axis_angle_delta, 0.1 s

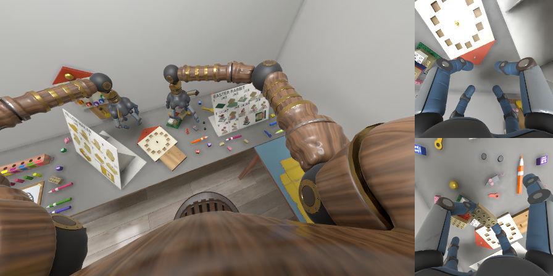R 701 47 153, -2 -1 -100, -76 65 1, 56, tips 0 -38 178, 116 0 177, 0 38 178, -116 0 177. L 693 361 158, 0 0 -100, -86 51 0, 73, tips 0 46 179, 46 0 179, 0 -46 179, -46 0 178. Base. Camera 104 -9 856, 48 -9 -87, -18 -98 0

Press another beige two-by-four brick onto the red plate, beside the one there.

right position: 3.5 2.2 -0.6; rotation: 0.04 -0.07 1.00 7.5; gripper: 4.2; thumb: 0.0 2.7 -1.4; index: 0.1 0.0 -0.1; middle: 0.0 -4.0 -2.2; ring: 0.0 0.0 0.0
left position: 0.0 0.0 0.0; gripper: 7.3; thumb: 0.0 0.0 0.0; index: 0.0 0.0 0.0; middle: 0.0 0.0 0.0; ring: 0.0 0.0 0.0
